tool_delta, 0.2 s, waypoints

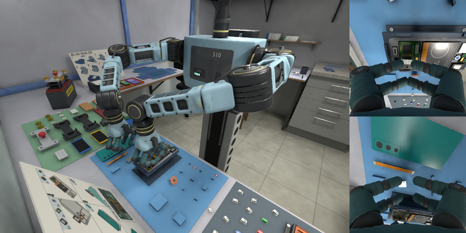R -207 462 504, 13 99 -7, 43 1 90, 17, tips 19 -17 109, 19 16 109, -19 17 109, -19 -17 109. L -80 447 413, 11 99 -9, 67 0 74, 11, tips 19 12 109, 19 -14 110, -19 -6 108, -19 6 107. Base. Camera 506, 0 52 86, 100 0 0

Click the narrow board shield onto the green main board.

R500500500500500500501t500501500i500500500m500499500r500501500 L500499503500500500489t500494497i500510494m500505497r500495497 B500500500
